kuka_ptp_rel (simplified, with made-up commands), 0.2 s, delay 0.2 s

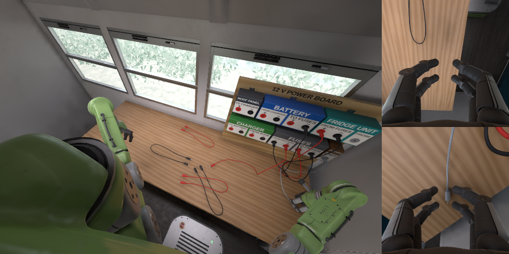R joints 33 -1 34 69 140 126 144, 452 -416 59, 6 6 -100, 75 -66 0, 27, tips 18 -21 146, 18 21 147, -18 21 147, -18 -21 146. L joints 53 -18 84 49 66 -155 14, 325 526 223, 0 0 -100, -100 -2 0, 26, tips 18 21 147, 18 -21 147, -18 -21 147, -18 21 147. Torso joints 744. Base. Camera 103 32 827, 59 26 -76, 40 -92 0

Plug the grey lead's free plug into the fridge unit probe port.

R: PTP_REL {A1 0.00, A2 1.00, A3 -2.31, A4 -0.91, A5 2.11, A6 -3.43, A7 2.04}
R: GRIP(26.4)
L: PTP_REL {A1 0.05, A2 -0.03, A3 0.02, A4 0.02, A5 0.03, A6 -0.01, A7 -0.03}
L: GRIP(25.7)
